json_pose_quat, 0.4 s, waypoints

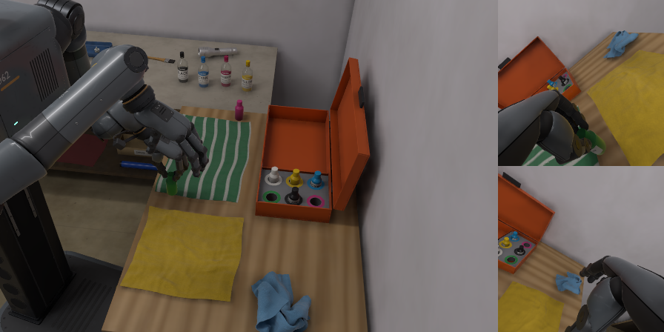R 503 -46 358, 0 0 -100, 100 0 0, 96, tips 17 -13 122, 29 106 124, 6 107 125, -18 107 121. L 393 121 118, -1 1 -100, -98 -20 1, 11, tips 16 -32 123, 25 -60 125, 6 -58 124, -14 -43 56. Base. Camera 861 -730 1027, -21 71 -67, 95 31 4
{"right": {"position": [0.503, -0.046, 0.358], "rotation": [0.000, -0.707, -0.707, 0.000], "gripper": 0.096, "thumb": [0.017, -0.013, 0.122], "index": [0.029, 0.106, 0.124], "middle": [0.006, 0.107, 0.125], "ring": [-0.018, 0.107, 0.121]}, "left": {"position": [0.393, 0.121, 0.118], "rotation": [0.000, 0.776, -0.631, -0.004], "gripper": 0.011, "thumb": [0.016, -0.032, 0.123], "index": [0.025, -0.060, 0.125], "middle": [0.006, -0.058, 0.124], "ring": [-0.014, -0.043, 0.056]}, "base": [0.000, 0.000, 0.000]}

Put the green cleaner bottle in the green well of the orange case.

{"left": {"position": [0.426, 0.132, 0.155], "rotation": [0.000, 0.776, -0.631, -0.005], "gripper": 0.000, "thumb": [0.018, -0.040, 0.121], "index": [0.025, -0.056, 0.123], "middle": [0.006, -0.054, 0.123], "ring": [-0.013, -0.043, 0.056]}}
